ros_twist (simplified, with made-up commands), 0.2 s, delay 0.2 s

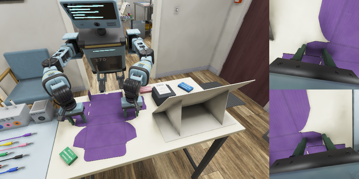R 686 -161 15, 1 8 -100, 1 -100 -8, 56. L 684 137 14, 0 -6 -100, 0 -100 6, 56. Base. Camera 1202 92 618, -77 10 -62, 15 99 -2

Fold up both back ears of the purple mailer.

right_twist: {linear: {x: 0.000, y: 0.007, z: 0.045}, angular: {x: -0.27, y: 0.01, z: 0.02}}
right_gripper: {position: 0.056}
left_twist: {linear: {x: -0.004, y: -0.012, z: 0.046}, angular: {x: 0.21, y: -0.01, z: 0.01}}
left_gripper: {position: 0.056}
cmd_vel: {linear: {x: 0.000, y: 0.000}, angular: {z: 0.00}}
